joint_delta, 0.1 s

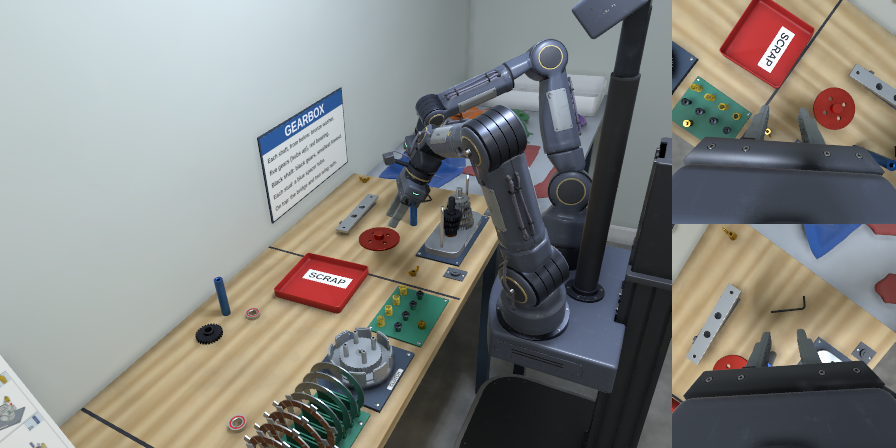R joints -9 21 19 100 -51 72 -85, 474 -183 159, 26 -31 -91, -76 -65 0, 37. L joints -26 16 13 112 -52 65 -87, 427 113 160, 42 25 -87, 51 -86 0, 42. Torso joints 456. Base. Camera -97 1165 860, 47 -71 -52, -86 -51 -9

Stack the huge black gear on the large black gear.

R447550510493492515574500 L564480463514466436441500
